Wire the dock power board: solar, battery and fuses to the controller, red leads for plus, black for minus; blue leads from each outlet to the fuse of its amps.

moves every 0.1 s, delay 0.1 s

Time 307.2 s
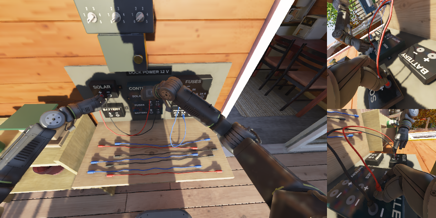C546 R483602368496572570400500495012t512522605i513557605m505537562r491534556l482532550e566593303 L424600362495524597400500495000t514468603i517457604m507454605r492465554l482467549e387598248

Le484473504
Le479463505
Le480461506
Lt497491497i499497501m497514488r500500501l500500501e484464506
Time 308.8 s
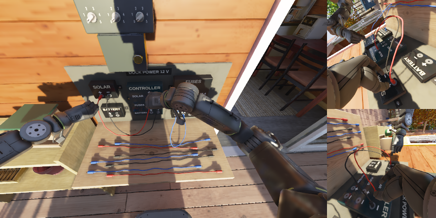C546 R493594345496571570400500495012t512522605i513557605m505537562r491534556l482532550e580593298 L420597346488526596401502487013t512478605i513443606m505463562r492466555l482467550e373569236

R548519471 L494514456494483494500e501413509
R549521473 L496518457495483494500
R550523476499504500500 L497524461495482494500
R549525477499510500500 L497531465494481494500
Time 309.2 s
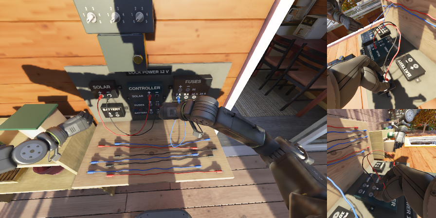C546 R507599336496571570400500495012t512522605i513557605m505537562r491534556l482532550e595594288 L417602333473533590405506469013t512478605i513443606m505463562r492466555l482467550e372545236

R548527479500517500500 L501537472494480494500
R546528482500522499500 L506542480494480494500
R545531487500525499500 L509545487493480495500
R544533492500527499500 L510547491493480495500e514611465
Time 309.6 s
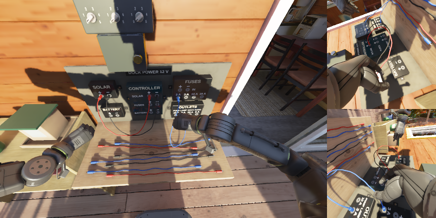C546 R524609330510572569401499515012t512522605i513557605m505537562r491534556l482532550e609595272 L417615324456541580415510448013t512478605i513443606m505463562r492466555l482467550e371558233

R542536498500527500500 L512548494493480494500e521599477
R541539504500528500500 L515548496493481494500e525580494
R539541510500528500500 L515549499494482494500e527568503
R537542514500528499500e491523477 L514549500494482494500
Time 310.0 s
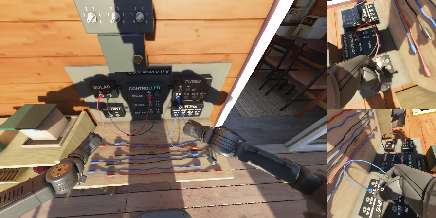C546 R535618330527572564408499539012t512522605i513557605m505537562r491534556l482532550e612597264 L419628323444548567427511432013t512478605i513443606m505463562r492466555l482467550e376581227

R535543515500528499500e486526480 L512548502494481494500
R534543516500528499500 L513547505494481494500
R534544516500528500500 L516542510494481494500
R534543517500528500500 L521536517494481494500
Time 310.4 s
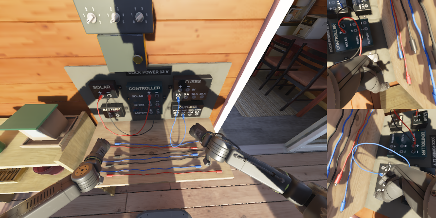C546 R547632334544572553423500564012t512522605i513557605m505537562r491534556l482532550e609604258 L423643323436556552443510419013t512478605i513443606m505463562r492466555l482467550e386599228

R534543517500528500500 L524527523494481494500
R533541517500528500500 L525520526493481494500
R530538516500528500500 L524513526493481494500e553537531
R526533514500528499500 L522509524493481494500e552532530
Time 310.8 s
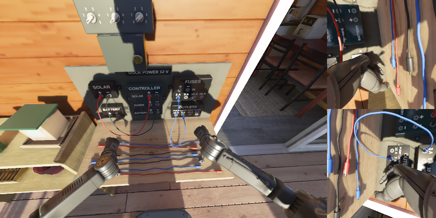C546 R557645339557572538445500583012t512522605i513557605m505537562r491534556l482532550e603611255 L429653329430563534461507408013t512478605i513443606m505463562r492466555l482467550e400615235

R521528512500528499500 L519506520494481494500e549525528
R516522511500528499500e461524505 L515504516494481494500e547520525
R511515508500525500500e458525502 L511503512495483495500e542516519
R506510505500521500500e457524498 L507502508496486495500e537512513
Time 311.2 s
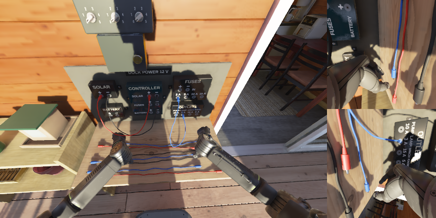C546 R564653342566572520471500596012t512522605i513557605m505537562r491534556l482532550e594617255 L435655335429569516481503402013t512478605i513443606m505463562r492466555l482467550e415623244

R503506502500514500500e467517498 L504501504497490497500e526508508
Re479510499
hold
L500499500
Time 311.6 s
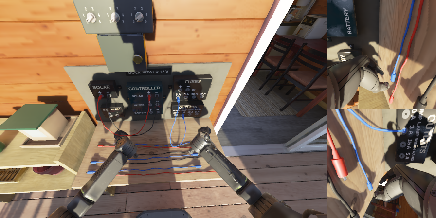C546 R566655343569572510486500599012t512522605i513557605m505537562r491534556l482532550e583623255 L436655336430572506491500400013t512478605i513443606m505463562r492466555l482467550e425626247

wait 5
L499500500
hold
hold
hold
R500503499500501500500 L500505500t500498500i500502500e507503497
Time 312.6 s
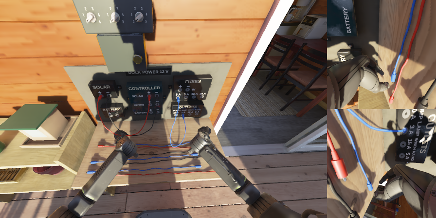C546 R566655343569572510486500599012t512522605i513557605m505537562r491534556l482532550e583624255 L436655337430571506491500400013t512478605i513443606m505463562r492466555l482467550e425626247

R500507499e492504496 L500511501501500499500e513505494
R500511499e489506494 L501515501e514506493
R500512499e487507492 L500515501
R499511499e487506493 L500513502
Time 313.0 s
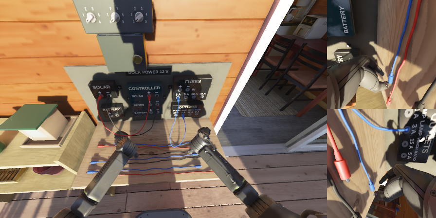C546 R566658343569572509487500599012t512522605i513557605m505537562r491534556l482532550e580625253 L436659337431572506492500400010t513476605i513445606m505463562r492466555l482467550e428628245

R500510499e488506493 L500509504
R500508499e488505494 L501505506
R500507499e489505494 L501503506
R500507499e489505494 L501503504
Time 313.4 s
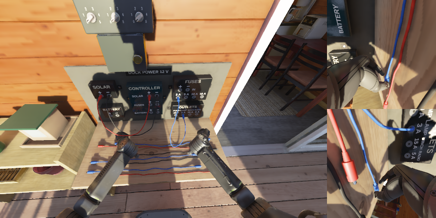C546 R566661343569572509487500599012t512522605i513557605m505537562r491534556l482532550e578626252 L436661339431572506492500400010t512476605i513445606m505463562r492466555l482467550e429628246

R500506499e489505495 L500504502
L500504500
hold
hold
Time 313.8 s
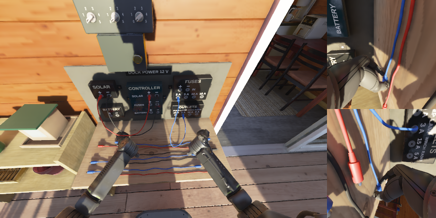C546 R566662343569572509487500599012t512522605i513557605m505537562r491534556l482532550e575628250 L436663340431572506492500400010t512476605i513445606m505463562r492466555l482467550e430628247

hold
Rt500503500i500497500 Lt501496500i501504500
R501501500t500505500i500495500e494502497 L499500499t501494500i501507500
Rt500505500 Lt501494500
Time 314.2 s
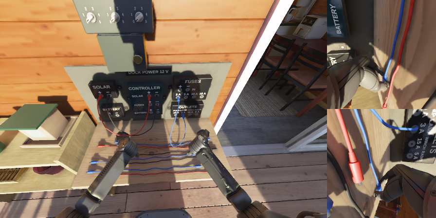C546 R566662343569572509487500599011t512523605i513556605m505537562r491534556l482532550e574628250 L436663340431572506491501400008t512475605i513446606m505463562r492466555l482467550e430628247

Rt501505500i501495500 L498501499t500494499i501509499
Rt501505500i501494500 Lt500497499i501508499
Rt501505500i501494500 Lt501491497i502511496r500500499l501500499
Rt500505500i501492500 Lt502483494i503518493m500500497r500500498l501500498
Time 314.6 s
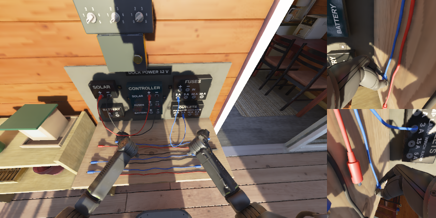C546 R566662344569572509487500599003t512529605i513553606m505537562r491534556l482532550e573628250 L436663340431572507491501400003t512472605i513450607m505463562r492466555l482467550e429628247

Rt500505499i501492498 Lt503478491i505523489r500500497
Rt502512495i503485494m500500498r500500498l500501499 L500501499l500500498
Rt503520491i504479490m500500497l500500498 Lm500500497r500500498l500500498
Rt503521491i505477489r500500497 Lr500500498
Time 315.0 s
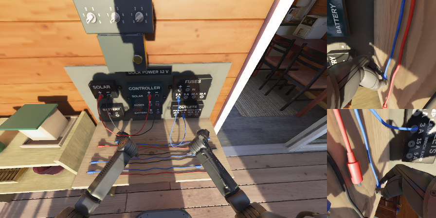C546 R566662344569572509487500599000t513531604i513551606m505537561r492534554l482533549e573628249 L436663340431572507491501400000t513470604i513451606m505463559r492466552l482467547e429628247

Ri504476490m500500497l501500498 Lm500500497r500500498l501500498
R500501498r500500498l501501498 L500500499
R500500498m500500497r500500498 L503495497501501499500m500500498r500500498l500500498
R499499497r500500498l500500498 L506489493503503498500
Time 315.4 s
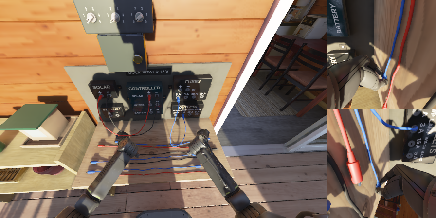C546 R566662344569572509487500599000t513531604i513551606m505537558r492534552l483533547e573628249 L436663340431572506491501400000t513470604i513451606m505463556r492467551l483467546e429628247

R497495496 L510480480506505496500t502482493i504520491m500500498r500499498l500500498
R495491494m500500498r500500498l500500498e492503494 L512475466508507494500t501488496i502514495m500500498l500499498
R493486490500499500500e487504489 L512473452511508494500t501489497i502513496l500499499
R492483486500497500500t501514495i502483493m500500498r500501498e483506482 L510474445513510494500t502486496i503515495m500499498r499499499
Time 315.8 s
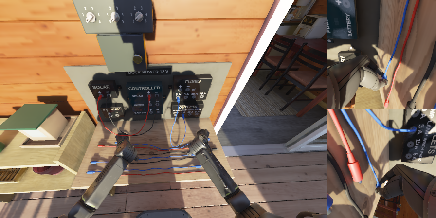C546 R565660342569572509487500599000t513531604i514550606m505537555r492533550l482533544e571629248 L439656332435575516485509401002t512471605i513451606m506463554r492466548l482466543e425628238

R492483479500494500500t501509497i501488495m500500498r500501498l500501499e488505474 L509473447516511494500t502484494i503517493m500499499l500499500
R494485473500491500500i501488496e498503468 L508470453519511494500t502481493i503519492
R497487468500489500500m500501498r500501499e511499464 L510465464521512493500t502480492i503520491r500499499
R500489466500488499500m500501499l500501499 L511461473522512492500t503478491i503522490
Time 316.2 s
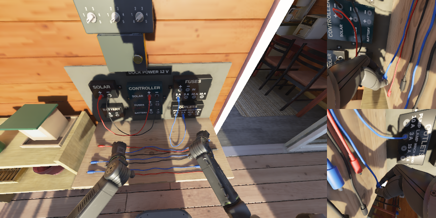C546 R563656337568572513481500598001t512530605i513550606m505537553r492534548l482534543e569630242 L442649320442574533477524406001t512471605i517451606m506462553r491465548l482465543e418625224

R502489465500487499500t502513496i502486495r500501499 L513459482522513492500t505478491
R502487467500487500500t502515495i503484494 L515459488521514491500t507479491
R502481471500487500500t502517494i503482493r499501499 L519460492520515491500e485486480
R502476477500487500500t502519493i503481492 L522463495519516490500
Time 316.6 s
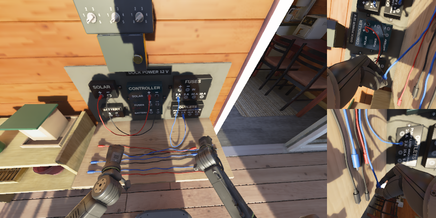C546 R563653327566572522468500595002t513530605i513550606m505538553r492535547l482535543e575628231 L446637315454569557468547418001t511471605i513451606m506462553r491464547l482465543e411620214

R503471485500487500500t503521492i504479491 L527467497518517490500
R503468493500486500500t503522491i504478490 L531472498517518489500
R503466500500486500500t502518493i503481492 L535477499516519489500
R503465505500486500500t501512496i502486495 L537481500515520489500
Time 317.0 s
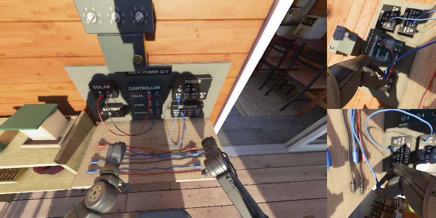C546 R564644323562572532455500589001t513531605i514550606m505538553r491536547l482535543e584624226 L455627315473560575461565434002t513471605i513451606m506462553r491464547l482465543e408617210

R503465508500486500500t502510497i498488496 L539484502515520490500
R503466510500486500500t505510497 L541486503514521491500e517510499
R504466512500487500500t506510497 L543488503514521491500e522513501
R504467514500487500500i501489496e534477525 L545490504513522492500e516512510
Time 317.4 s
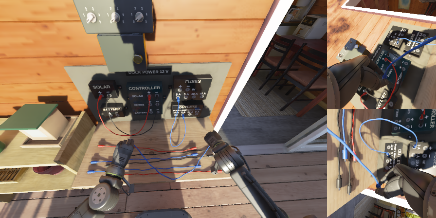C546 R564634326557572540442500581002t512530605i513550606m505538553r491536547l482535543e593620230 L467621316496549587457578454002t513471605i513451606m506462553r491464547l482465543e410618209

R504467515500487500500e535474527 L547492504513523493500e501508528
R504468516500486500500 L548494505513523495500e485503548
R505469518500486500500t500511496 L550495506513523496500
R505470519500486500500 L552495507514523497500
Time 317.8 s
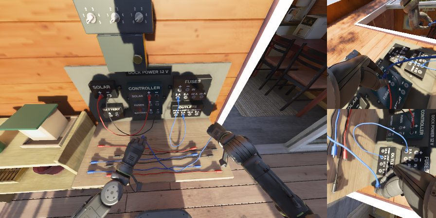C546 R565624331551572548431500573002t515530605i513550606m505538553r491536547l482535543e603613238 L482618317519537591455586475001t513471605i513451606m506462553r491464547l482465543e413621215

R505471520500486500500 L556497508514524499500
R506472521500486500500t499512496i502488496 L559498509514524501500
R505473522500486500500 L562501511513523505500
R505474524500487501500t500514495i502486495 L564504512512521508500
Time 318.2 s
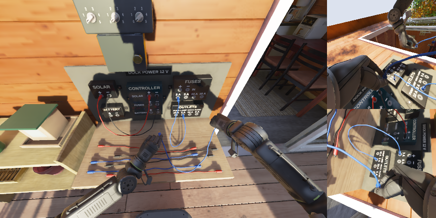C546 R567616337543572554421501562002t514530605i513550606m505538553r491536547l482535543e611605245 L500617320541523588453588498001t513471605i513451606m506462553r491464547l482465543e409621235

R503475525501487501500t501516494i503484494 L564507516510518513500
R500477526501487501500t501518493i503482493 L564510519508515517500
R495480526501486500500t502520492i504480491 L559514525505512521500
R490483526500486500500t502522491i504478490 L554517529503508524500
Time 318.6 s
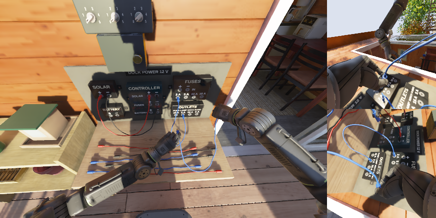C546 R567608345535572560414500550001t513530604i513550606m505538553r491536547l482535543e615598251 L520620324554521582443581517001t513471605i513451606m506462553r491464547l482465543e416621254

R485488525500486500500 L545519533500504525500
R481493524500486500500 L537520536498500526500
R479496523501486500500 L529520537496498526500
R479499521501486500500 L524520538495496526500
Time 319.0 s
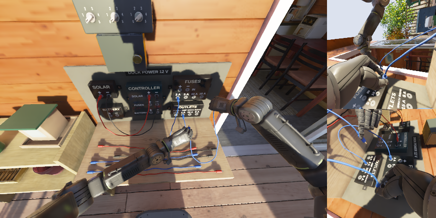C546 R562605354525572565406500535001t513530604i514550606m505538553r491536547l482535543e613596262 L535627336549536579423561519001t513471605i513451606m506462553r491464547l482465543e432621266

R482500520501486500500 L520519538494495526500e555505505
R485501519500486501500 L517519538492494525500
R488501518500487501500t502518493i502481492 L515518536491493525500
R491501517500487501500t503516494i502483493 L513517535490492524500e548488518
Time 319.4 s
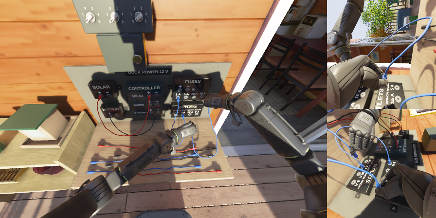C546 R557605360515572568402500522001t512530604i516550606m505538553r491536547l482535543e610596268 L540634347533552579409540512001t513471605i513451606m506462553r491464547l482465543e448622268

R493501515500487500500t503519493i501481492 L511515533490492524500e540479527
R495501513501486500500t504512496i498487495 L509513533490491523500t502478491e533471535
R497502510500486500500t505511497i500489496 L507511533490492522500e530464540
R498501508501486500500i501490497 L505510533491493521500e529460541
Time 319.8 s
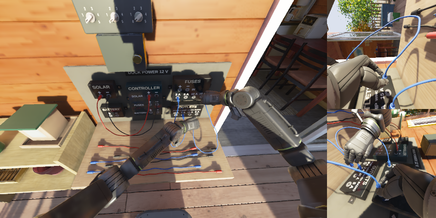C546 R555606365505572569400500507002t513530605i514550606m505538553r491536547l482535543e608595272 L543640357512566574401517501001t513471605i513451606m506462553r491464547l482465543e459615277

R500501506500488500500 L503508529493495517500e525461535
R500500504501491500500t501512496 L501506523495496512500e520467527
R499500501500494500500 L500503515497498507500e513477517
hold
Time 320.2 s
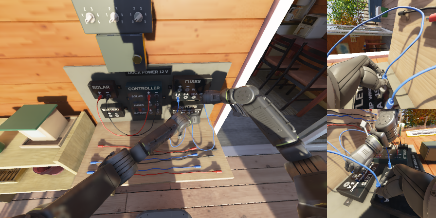C546 R555607366498572569400500497002t515530605i513551606m505538553r491536547l482535543e607595274 L544643365499572570400502496001t513471605i513451606m506462553r491464547l482465543e464607285

Lt502481493i504519492
Lt501487496i502513495
Rt500510497i502488496 Lt501489497i502510497
Li502510496
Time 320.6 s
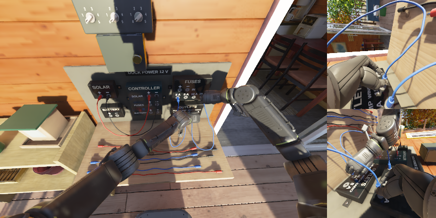C546 R554607367496572569400500495002t514530605i513551606m505538553r491536547l482535543e606595274 L544643366497572569400501495002t513471605i513451606m506462553r491464547l482465543e466604287

Lt501488496
hold
L498499498
hold
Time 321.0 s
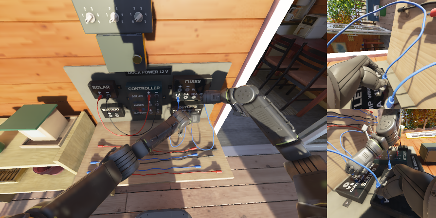C546 R554607367496572569400500495002t514530605i513550606m505538553r491536547l482535543e606595274 L544643366497572569400501495002t513471605i513450606m506462553r491464547l482465543e466604287

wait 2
L499498499
hold
Rt499511496
hold
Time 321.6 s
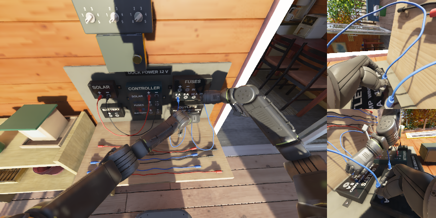C546 R554607367496572569400500495002t514530605i513550606m505538553r491536547l482535543e606595274 L543643366497572569400501495002t513471605i513450606m506462553r491464547l482465543e466604287

R498498500 L499499500
R497497503 L498498502
R497496505 Le501495505
R497497504 L498498502
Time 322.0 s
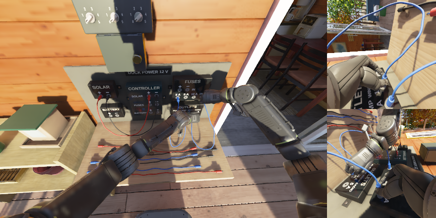C546 R554607367496572569400500495002t512530605i513550606m505538553r491536547l482535543e606595275 L543642367497572569400501495002t513471605i513450606m506462553r491464547l482465543e466603288

R498498503 L499498501
R499498502 L499498502e501493506
R499499503 L499498503e501491507
R499499504 L499499504e501490508
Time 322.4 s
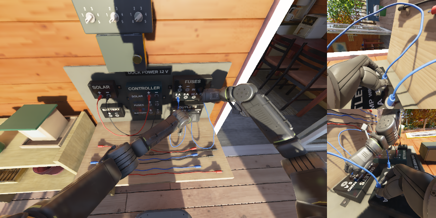C546 R554606368496572569400500495002t512530605i513550606m505538553r491536547l482535543e605595276 L543642367497572569400501495002t513471605i513450606m506462553r491464547l482465543e466603288

L499499503e501491507
R499499502 L499499502
Rt501513495i502487495
Rt502515494i503484494 Lt502487496i502513496
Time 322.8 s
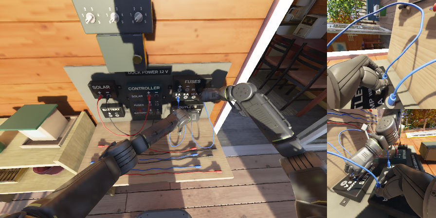C546 R554606370496572569400500495002t513530605i513550606m505538553r491536547l482535543e604595277 L543642369497572569400500495002t513471605i514450606m506462553r491464547l482465543e465600291

Rt502517493i503483493 Lt502485495i502515495
Rt502519493i503481493 Lt502483493i503518493
Rt502521492i503479491 Lt501481493i503520492
Rt502522491i504478490
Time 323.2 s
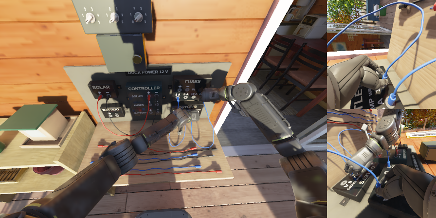C546 R554606370496572569400500495001t513530604i513550606m505538553r491536547l482535543e604595277 L543642369497572569400500495001t514470604i516451606m506462553r491464547l482465543e465600291

R499499500 L499499499t501488496i499514495
Li499513495
Lt502486495i499515494
Lt502484494i501517493
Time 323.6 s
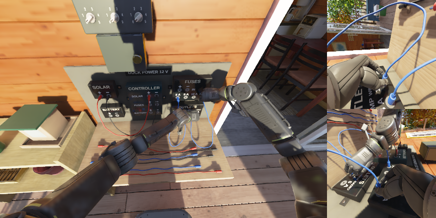C546 R554606370496572569400500495001t513530604i513550606m505538553r491536547l482535543e604595277 L543642369497572569400501495002t513470605i514450606m506462553r491464547l482465543e465600291

Lt503482493i503519492
R499499501500499500500t502527487i505473486 L499499501500502500500t504474488i505526487
R500499504500496500500t503529486i506471485 L498499503500505500500t504471485i506529484
R501500506500493500500t503529485 L497499505500508500500e496485512
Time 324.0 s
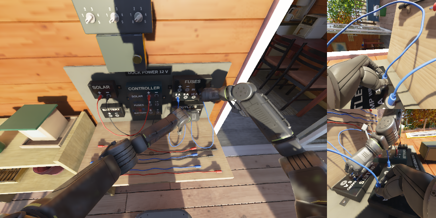C546 R554606370496572569400500494001t513531604i514549606m505538553r491536547l482535543e604595278 L543642369498572569400500497001t514470604i513451606m506462553r491464547l482465543e465599291

R501500509500490500500i506471484 L496500508500511500500i506529484e497480515
R501500510501489500500 L495501509500512500500e499478516
R501500511501489500500 L495501510500512500500e502479513
R501500510501491500500 L494500510500510500500t500473487e504483509
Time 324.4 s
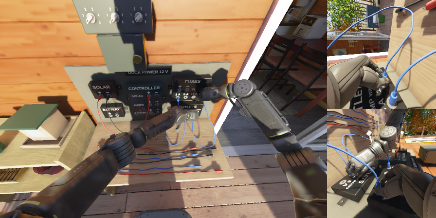C545 R554606372489572568401500485000t515531604i513550606m505538553r491536547l482535543e603594281 L543642371505572569400500508000t517469604i513450606m506462553r491464547l482465543e464595295

Rt500528486 L495500509e504489505
Lt496474487i506531483
hold
Lt494476488
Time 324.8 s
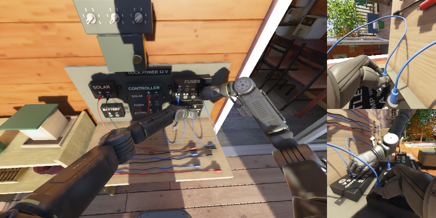C545 R554606374485572568402500479000t516532604i513550606m505538553r491536547l482535543e601594284 L543642373510572568401500515000t520467603i513450606m506462553r491464547l482465543e465592298

Rt498527486
hold
Lt493476488
hold
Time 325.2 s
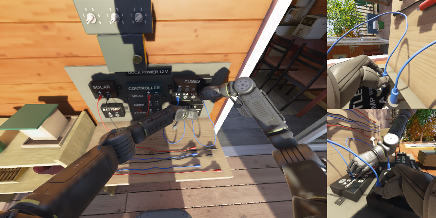C545 R554606374485572568402500478000t516532604i513550606m505538553r491536547l482535543e601594284 L543642373511572568401500515000t520467603i513450606m506462553r491464547l482465543e465591298

hold
Lt491476488i506532482
Rt497527486i506469483
L495501506500500500500
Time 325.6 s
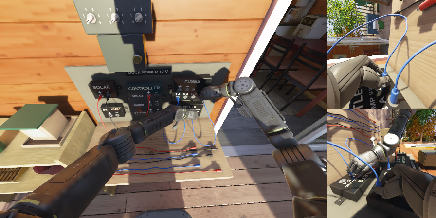C545 R554606374485572568402500478000t516532604i513550606m505538553r491536547l482535543e601594284 L543642373511572568401500515000t519467603i513450606m506462553r491464547l482465543e464591298

L494501506500503500500
L494501506501505500500
L495501504
Lt492475487i506533481
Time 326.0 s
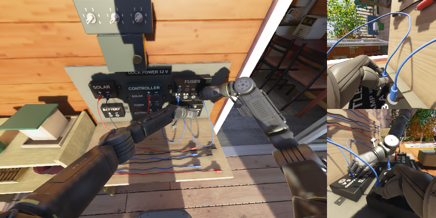C545 R554606374485572568402500478000t516532604i514550606m505538553r491536547l482535543e601593284 L542642373513572568402500518000t517468604i513450606m506462553r491464547l482465543e464591298

Rt496527487 L496500504500501500500
hold
hold
hold
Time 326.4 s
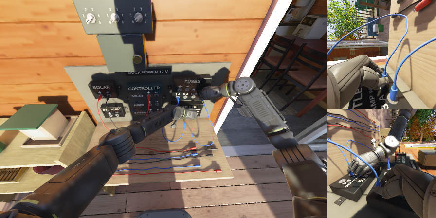C545 R554606374485572568402500478000t516532604i514550606m505538553r491536547l482535543e601593284 L542642373514572568402500520000t517468604i513450606m506462553r491464547l482465543e464592298

Lt492476488
R499501504500502500500t495525488i505471485 L497500503501498500500t490478489i505532483e498496503
R498501501500506500500t494523489i505472486 L498500501501494500500t490479490i505530484e495492506
R497501498500510500500t493522490i504473487 L499500498500489500500t490480491i505529485
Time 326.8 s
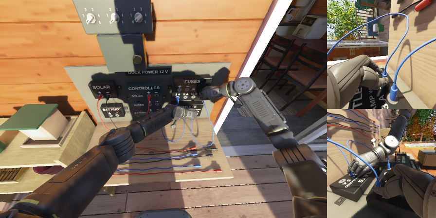C545 R554606373486572568402499480000t515531604i513550606m505538553r491536547l482535543e601594283 L542642373513572568402500518000t514468604i514449606m506462553r491464547l482465543e464591298

R497500496501513500500t494521490i505474487 L500501494500486500500t492482492i504529486
R497499494501514500500 L500500493500486500500i504528486e494499502
Rt496521491i504475488 L500499494t499483493
L498500495500494500500t512486495i503522489
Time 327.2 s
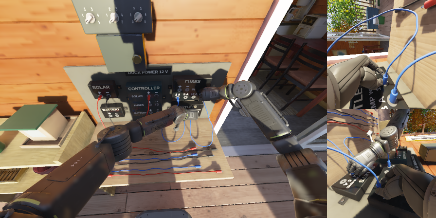C546 R554607371494572569400499492001t511531604i513550606m505538553r491536547l482535543e603594279 L543642371505572569400500506000t503457599i515454605m506462553r491464547l482465543e462590298

Ri504476489 Lt510495498
R497497497500501499500t501520491 Li503518491
Ri503477489 Li503519491
Rt502520492
